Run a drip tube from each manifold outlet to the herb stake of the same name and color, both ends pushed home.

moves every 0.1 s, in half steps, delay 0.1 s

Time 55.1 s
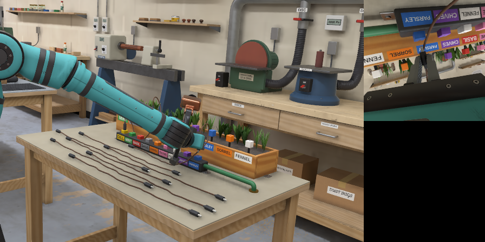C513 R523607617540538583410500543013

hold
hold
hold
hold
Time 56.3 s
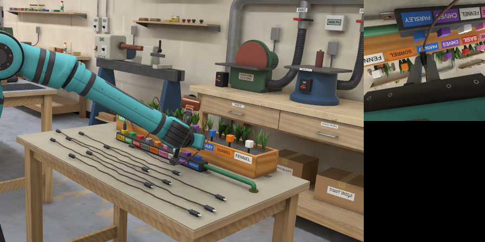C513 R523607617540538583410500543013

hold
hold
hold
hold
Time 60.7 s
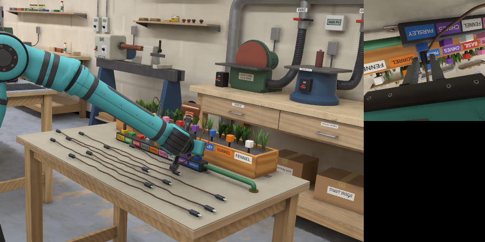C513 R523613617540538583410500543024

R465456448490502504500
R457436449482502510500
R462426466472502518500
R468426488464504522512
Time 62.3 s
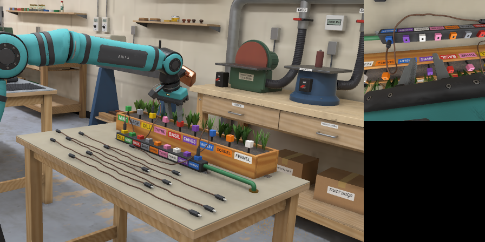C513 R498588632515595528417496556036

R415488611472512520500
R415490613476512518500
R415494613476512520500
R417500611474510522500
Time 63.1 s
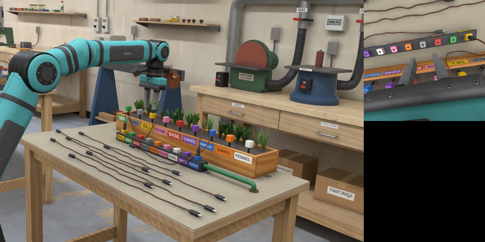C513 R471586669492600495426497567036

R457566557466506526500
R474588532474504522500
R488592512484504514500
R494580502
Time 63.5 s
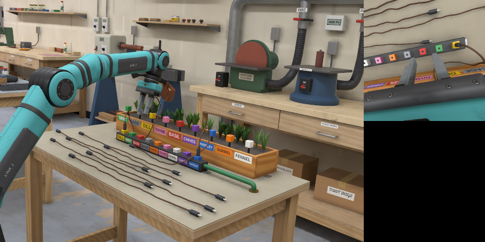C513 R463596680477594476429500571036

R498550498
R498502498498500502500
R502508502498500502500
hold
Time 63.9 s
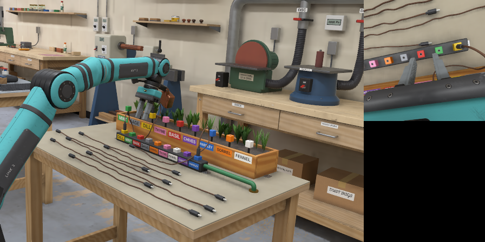C513 R463601681475594475430500571036

hold
hold
R490496490504502496500
R482496482510502490500
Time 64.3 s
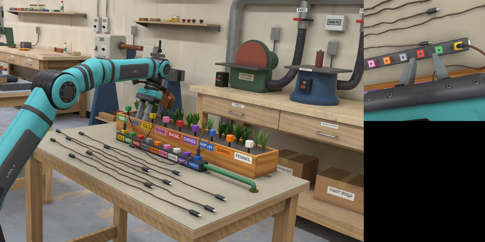C513 R463601681475593475430500571036

R472498472516504484500
R470500470520504478500
R470510468524506474500
R470516468528506470500
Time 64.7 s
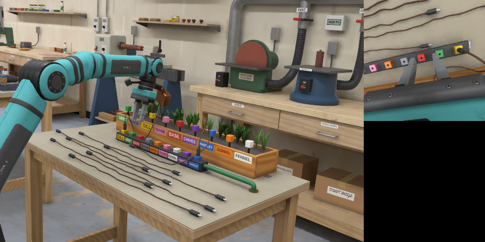C513 R459602677483597483431501572036

R472528470532506468500
R474536474532506468500
R480554480530506470500
R484568484524506474500
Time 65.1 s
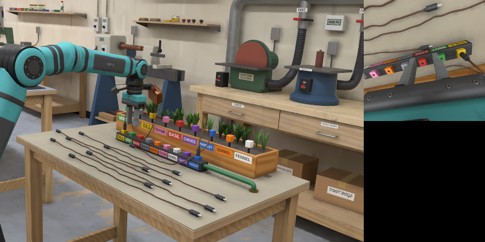C513 R454607673500600500434500575036

R490580490516504482500
R494586494
R498582496
R500570498
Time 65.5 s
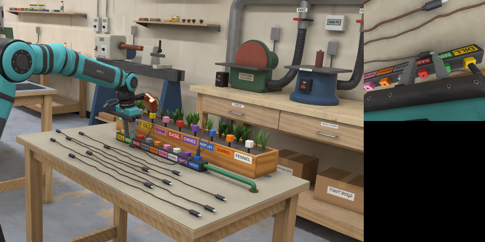C513 R453620671510599508436500577036

R500550498
R500534498
hold
hold
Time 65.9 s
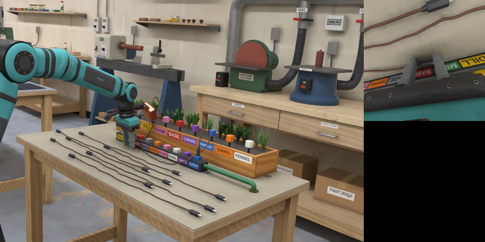C513 R453629671510599508436500576036

hold
R500498498502500500464
hold
hold
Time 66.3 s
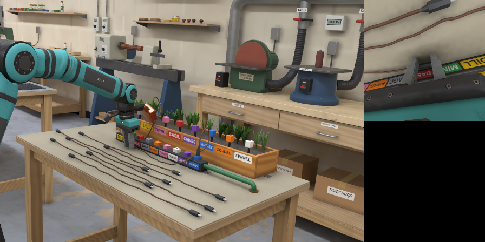C513 R453630671510599509436500576027

hold
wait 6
R500478498
R500454498
R500420498
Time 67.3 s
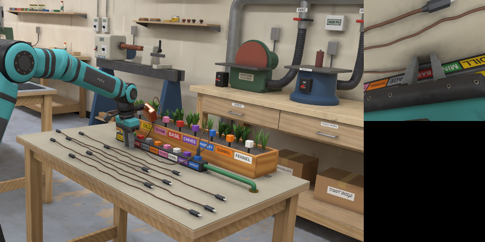C513 R453629671510599509436500576027

R496398498500498500500
R484380500500496500500
R468380504500494500500
R438420509500494500500
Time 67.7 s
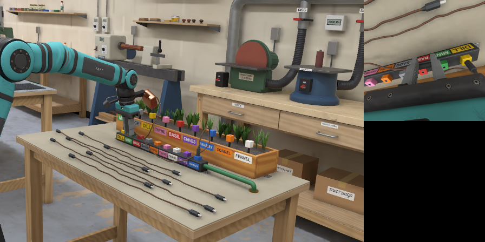C513 R452612671510599509435500576027

R414480513500494500500
R414550513500494500500
R432592511500494500500
R458608505500494500500
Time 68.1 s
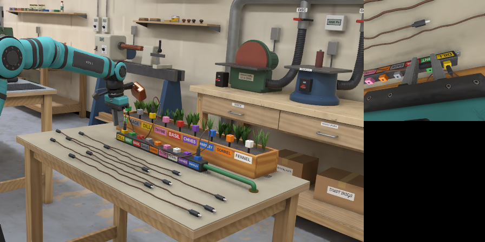C513 R439610673510599510432500573027

R476604502
R486582500
R494558498
R498532498
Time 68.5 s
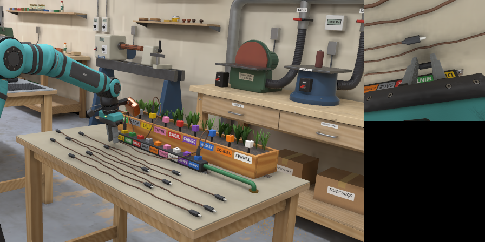C513 R435627674510599510430500572027

hold
hold
hold
hold
R500498498500500500511
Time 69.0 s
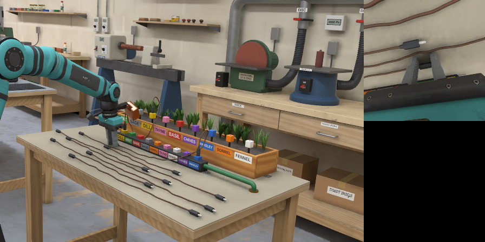C513 R435630674510599510430500572027

hold
hold
hold
R500488498500502502500
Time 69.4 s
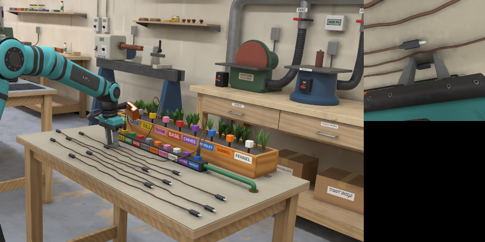C513 R435630674510599510430500572038

R500474498500506502500
R500466498500514506500
R500470498500524508500
R500476498500534512500
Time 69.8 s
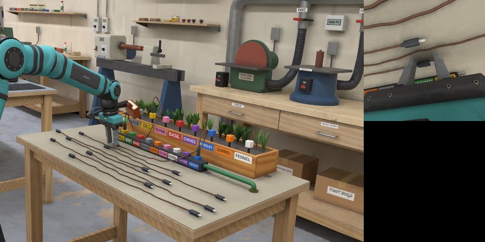C513 R435627674509599509433499574038

R500482498500542514500
R500484498500546516490
R500486498500546518500
R500484498500546518500
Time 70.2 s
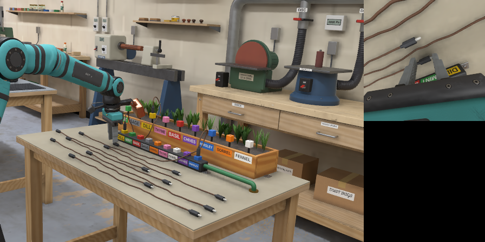C513 R435624674504600508450495587028

R502484498500546518500
R502484498500546516500
R500484498500546516500
R500484498500546516500
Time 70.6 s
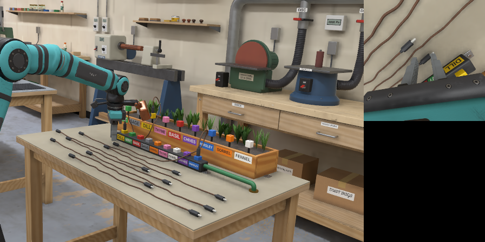C513 R435622674495600508476491597028

R500484498500546518500
R502486498500546518500
R504486498500546518500
R504486498500546516500
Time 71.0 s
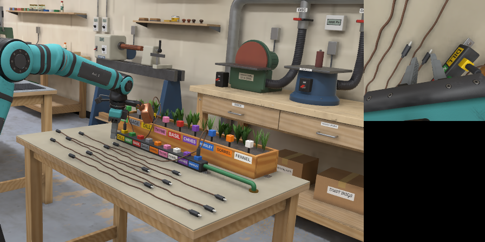C513 R435620674488599511503490599028

R506486498500546516500
R508488498500546516500
R510490496500546518500
R512492496500546518500
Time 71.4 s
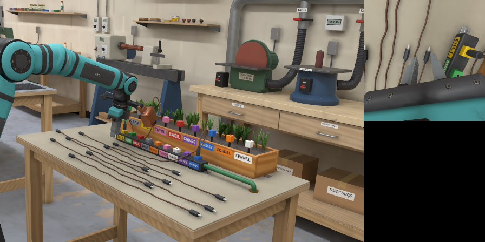C513 R436618674482597515531491595028

R512494496500546518500
R510496496500544516500
R510498496500544516500
R512500496500538514500
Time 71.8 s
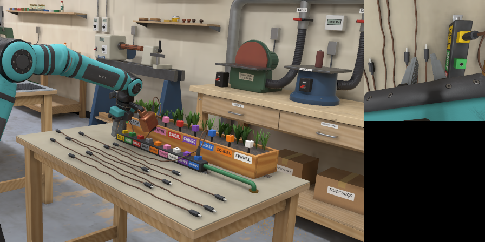C513 R438617674477595520555496583028

R512506498500532510500
R510508498500520506500
hold
hold
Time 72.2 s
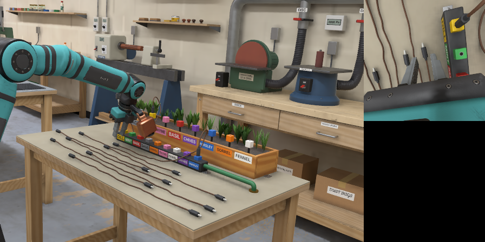C513 R440619673475594525571500571028

R500498498
hold
hold
R492514504498498498500
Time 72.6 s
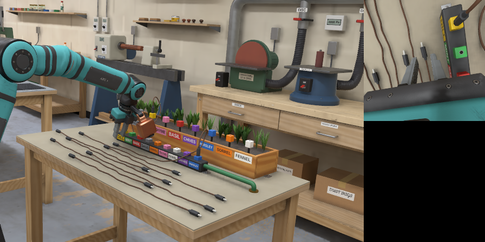C513 R441619673475593525572500570028

R486532508496496496500
R484546510496494496500
R486550508
R492542504
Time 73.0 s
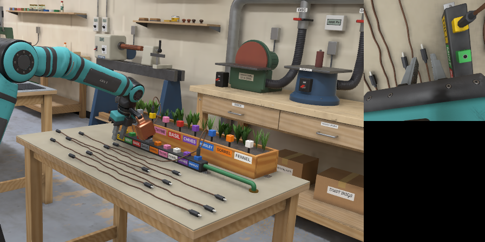C513 R439623675476594523570500571028

R496530500
R500516500
R500506498
hold
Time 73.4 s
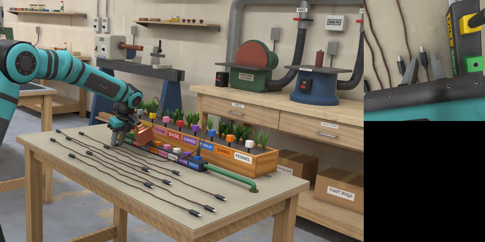C513 R438629675476594523570500572028

R500498498500500500472
hold
hold
hold
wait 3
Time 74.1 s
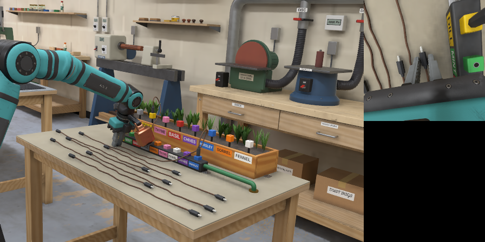C513 R438629675476594523570500572013

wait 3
R498478498
R500456498500498498500
R504422496498496494500
R512400494496494488500
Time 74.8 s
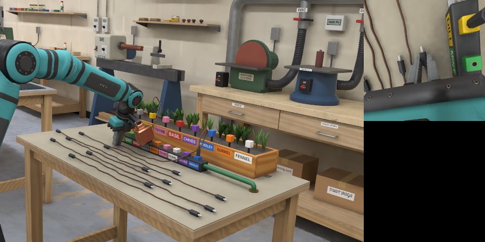C513 R438627675476594523569500572013

R518388492494490478500
R524386490490486468500
R528390488488482460500
R534396488487480458500
